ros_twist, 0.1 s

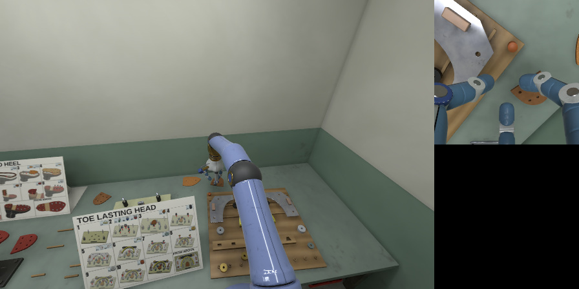R 697 40 130, 2 3 -100, 100 3 3, 32, tips 0 -24 147, 21 12 146, -21 12 147. Base. Camera 28 136 808, 82 -13 -56, -16 -99 0

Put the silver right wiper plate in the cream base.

twist: {linear: {x: 0.000, y: 0.000, z: 0.000}, angular: {x: 0.00, y: 0.00, z: 0.00}}
gripper: {position: 0.032}
thumb: {thumb_x: 0.000, thumb_y: 0.000, thumb_z: 0.000}
index: {index_x: 0.000, index_y: 0.000, index_z: 0.000}
middle: {middle_x: 0.000, middle_y: 0.000, middle_z: 0.000}
cmd_vel: {linear: {x: 0.001, y: -0.016}, angular: {z: 0.00}}
